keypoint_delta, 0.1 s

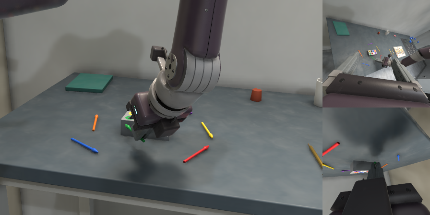R -27 296 658, -34 72 61, -87 1 -50, 3. L -289 -31 660, 72 53 45, 68 -42 -60, 94. Camera 341, 1 35 94, 100 -4 0

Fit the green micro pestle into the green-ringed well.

R495457506498504495508507497 L500500500499500500499500500
